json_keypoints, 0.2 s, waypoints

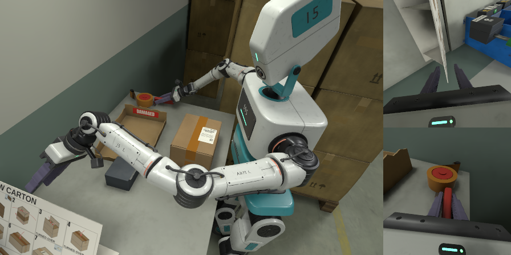R 501 -695 22, 86 -12 -50, -13 -99 1, 28. L 770 237 316, 64 22 -73, 30 81 50, 45. Base. Camera 409 682 911, -9 -78 -62, -99 3 10
{"right": {"points": [398.2, -680.7, 82.5, 504.0, -670.8, 21.9, 497.8, -718.3, 22.2]}, "left": {"points": [692.4, 210.6, 403.7, 779.3, 263.1, 332.0, 760.0, 210.3, 299.3]}, "base": [0.0, 0.0, 0.000]}

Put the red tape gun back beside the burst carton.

{"right": {"points": [397.8, -679.3, 82.1, 505.2, -659.9, 22.0, 496.3, -726.8, 22.3]}, "left": {"points": [692.2, 211.4, 403.7, 779.0, 263.5, 331.7, 759.7, 210.5, 299.3]}}
